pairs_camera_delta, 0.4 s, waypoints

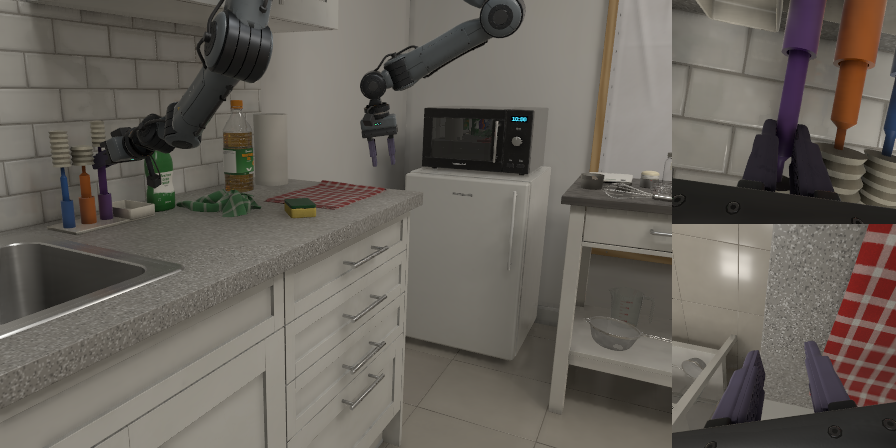R 133 -177 1537, 16 93 33, -98 9 20, 40. L -545 -145 1279, -82 22 53, -49 20 -85, 17. Base. Camera 1220, 1 -97 -24

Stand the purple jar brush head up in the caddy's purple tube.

R: position x=+0 y=+0 z=+0 | L: position x=+0 y=+32 z=+8 rotation rx=+0.0 ry=+0.0 rz=-0.1 grip=-17 | base forward=+0 left=+0 turn_left=+0.0
